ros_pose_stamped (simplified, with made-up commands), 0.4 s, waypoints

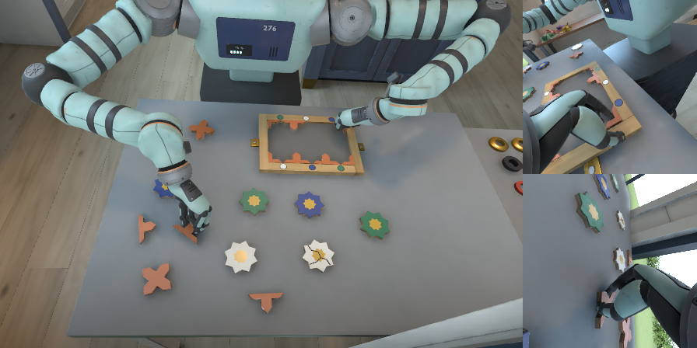R 571 -126 872, 33 -23 -91, 57 82 0, 7, tips 13 25 104, 13 53 104, 6 37 53. L 271 259 884, -41 17 -90, -1 98 20, 14, tips 13 -21 104, 13 -58 105, 6 -36 62. Base. Camera 843 -24 1482, -56 7 -83, 1 100 7
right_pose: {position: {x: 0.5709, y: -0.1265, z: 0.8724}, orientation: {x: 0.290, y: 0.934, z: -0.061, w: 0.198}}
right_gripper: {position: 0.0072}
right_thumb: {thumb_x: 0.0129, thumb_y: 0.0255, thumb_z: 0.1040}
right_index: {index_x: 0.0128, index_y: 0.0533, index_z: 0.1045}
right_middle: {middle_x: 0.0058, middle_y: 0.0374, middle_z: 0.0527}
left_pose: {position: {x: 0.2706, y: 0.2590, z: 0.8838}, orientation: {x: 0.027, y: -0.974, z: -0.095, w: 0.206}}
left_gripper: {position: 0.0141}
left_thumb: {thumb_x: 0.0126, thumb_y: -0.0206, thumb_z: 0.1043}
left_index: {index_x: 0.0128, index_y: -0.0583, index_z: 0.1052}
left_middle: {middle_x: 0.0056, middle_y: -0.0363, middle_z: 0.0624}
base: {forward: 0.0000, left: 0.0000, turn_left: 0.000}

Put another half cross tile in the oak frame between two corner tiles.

right_pose: {position: {x: 0.5708, y: -0.1265, z: 0.8724}, orientation: {x: 0.290, y: 0.934, z: -0.060, w: 0.198}}
right_gripper: {position: 0.0000}
right_thumb: {thumb_x: 0.0138, thumb_y: 0.0352, thumb_z: 0.1010}
right_index: {index_x: 0.0140, index_y: 0.0448, index_z: 0.1019}
right_middle: {middle_x: 0.0058, middle_y: 0.0374, middle_z: 0.0526}
left_pose: {position: {x: 0.2698, y: 0.2611, z: 0.8836}, orientation: {x: 0.026, y: -0.973, z: -0.095, w: 0.207}}
left_gripper: {position: 0.0165}
left_thumb: {thumb_x: 0.0126, thumb_y: -0.0186, thumb_z: 0.1043}
left_index: {index_x: 0.0128, index_y: -0.0589, index_z: 0.1052}
left_middle: {middle_x: 0.0055, middle_y: -0.0363, middle_z: 0.0625}
base: {forward: 0.0001, left: 0.0001, turn_left: 0.000}
